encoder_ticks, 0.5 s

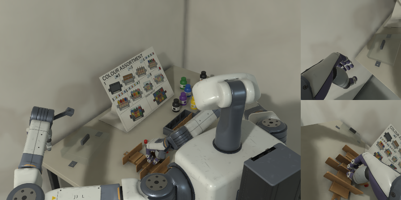R joints 80 29 -102 129 28 -79 89, 443 -3 820, 12 4 -99, 93 34 13, 0, tips 15 40 123, 24 51 125, 6 51 125, -9 40 60, -20 38 55. L joints 88 65 -77 96 72 -69 32, 615 370 971, 0 0 -100, -100 0 0, 30, tips 15 -24 124, 21 -69 126, 4 -69 125, -12 -70 122, -28 -72 109. Torso joints 604. Base. Camera -460 574 1833, 71 -45 -55, -54 -84 -2
2960,2382,889,3512,2367,1151,3060,0,15,40,123,24,51,125,6,51,125,-9,40,60,-20,38,55,3053,2791,1169,3135,2862,1259,2411,30,15,-24,124,21,-69,126,4,-69,125,-12,-70,122,-28,-72,109,604,0,0,2048

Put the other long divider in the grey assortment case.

3014,2411,948,3544,2461,1134,3024,0,21,79,100,18,31,114,4,30,112,-10,40,60,-20,38,55,3054,2790,1169,3136,2861,1258,2412,30,15,-24,124,21,-69,126,4,-69,125,-12,-70,122,-27,-72,109,604,0,0,2048
